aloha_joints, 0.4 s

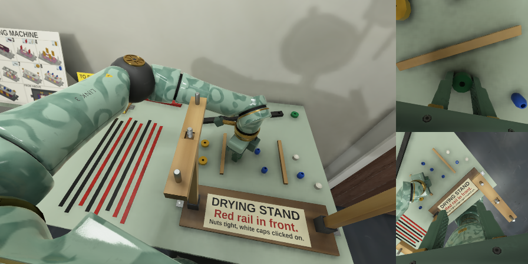R joints 143 30 -99 88 -101 132 -153, 440 -149 1250, 0 -1 -100, -26 -96 1, 46. L joints 90 13 -106 80 -121 84 121, 506 41 813, 2 1 -100, 97 -26 2, 28. Torso joints 296. Base. Head 24 50. Camera 152 32 1327, 58 26 -77, 41 -91 0
[1.569, 0.223, -1.854, 1.400, -2.119, 1.461, 2.111, 0.26, 2.496, 0.526, -1.732, 1.543, -1.760, 2.307, -2.675, 0.42, 0.296, 0.000, 0.000, 0.000, 0.425, 0.877]

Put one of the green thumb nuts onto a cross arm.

[1.680, 0.299, -1.808, 1.523, -2.061, 1.547, 2.088, 0.00, 2.496, 0.525, -1.732, 1.543, -1.760, 2.307, -2.675, 0.42, 0.296, 0.000, 0.000, 0.000, 0.425, 0.877]
